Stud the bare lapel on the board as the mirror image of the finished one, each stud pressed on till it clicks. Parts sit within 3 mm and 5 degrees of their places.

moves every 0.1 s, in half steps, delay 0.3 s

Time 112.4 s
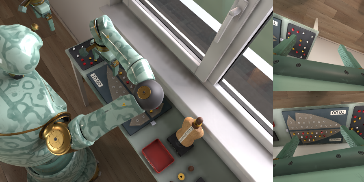C560 R482691389499600499429500571110e520640328 L403700458501600500429501570110e330656455

hold
R505500490 L511514498500494500500
R512500478 L528536498500484500500e526506517
R527498453 L541552497501478501500e540514526
R541498427 L545556499501476501500
R550500407 L533540497501482499500
R553498402 L514516498
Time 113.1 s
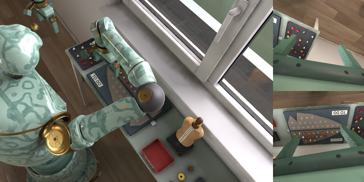C560 R484691385499600500429500571110e521640325 L407705457500600500424500565110e333656456

R555498400
R555498400
R553500402
R553500404
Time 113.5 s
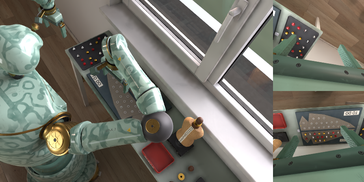C560 R497691363499600500429499571110e526645298 L412712457500600500418500557110e339657460

R543498422
R529498446
R514498471
R506498489
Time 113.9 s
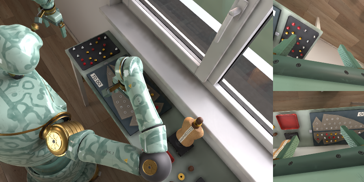C560 R507691345499600501429499571110e525652280 L412712457500600500418500557110e339657460

hold
hold
hold
hold
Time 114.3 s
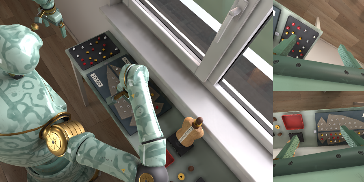C560 R510691340499600500429499571110e523656272 L412712457500600500418500557110e339657460

B500500498
B501497489
R499500499 B503491474
B505486457
B506482444
B506480437
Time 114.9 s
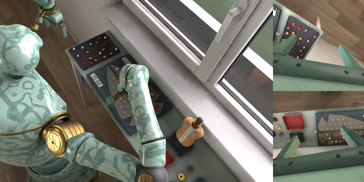C560 R510691337499600499431500572110e522655267 L416712457501600500419500559110e346657461

B506479435
B506480438
B505483447
B504488461
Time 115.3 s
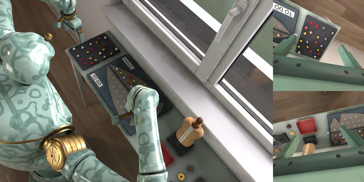C560 R517691313499600500444500583110e516656241 L445712447500600500430500572110e378657464

B503493478
hold
hold
hold
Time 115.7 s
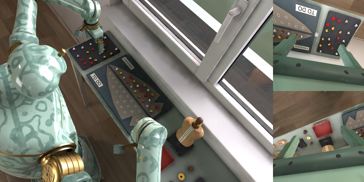C560 R519691292499600500457499590110e509656224 L467712435500600500441500581110e400657462

hold
hold
hold
hold
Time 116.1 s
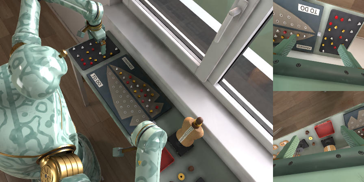C560 R519691293499600500457500590110e509656224 L467712436500600500442500581110e399657462

L503508508502500496460
L509520518505500494460
L516536533508500489460
L522552548510500485460
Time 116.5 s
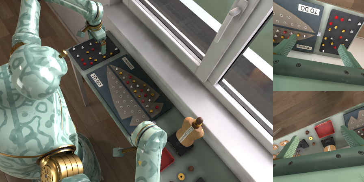C560 R519691292499600500457500590110e509656224 L467712436501600500442500581108e399657462

L523560555514500482472
L526562559515500481500
L526562559516500479500
L528564560516500479500
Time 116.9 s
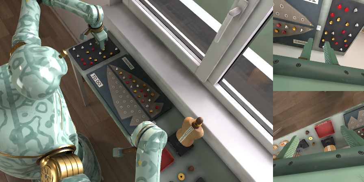C560 R519691292499600500457500590110e509656224 L472723445511599508442500581025e397664464

L529566560516500479500
L531570561516500479500
L533574562515500481500
L532574560514500482500
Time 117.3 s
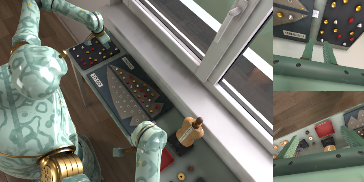C560 R519691292499600500457499590110e509656224 L479738458526595518441500581025e395671464

L524558544510500485500
L516538529507500490500
L508516515505500494500
hold
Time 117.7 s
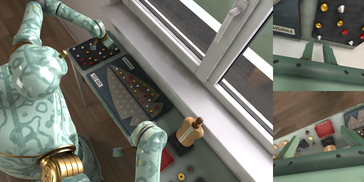C560 R519691292499600500457500590110e509656224 L486753470537589527441500581025e398676465

hold
hold
L511516506
L519530512
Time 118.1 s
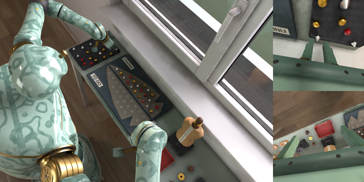C560 R519691292499600500457500590110e509656224 L487755472539587529441500581025e399677465

L519534512
L513528509
L508518506
L505508503
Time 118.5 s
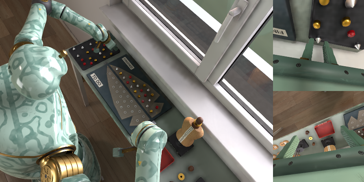C560 R519691292499600500457500590110e509656224 L490760474539587529441500581025e404679465

L502502501
hold
hold
L498498499500500500475
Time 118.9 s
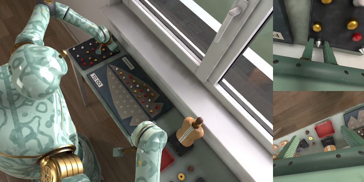C560 R519691292499600500457500590110e509656224 L491763475539587529441500581025e406680465

hold
hold
hold
hold
hold
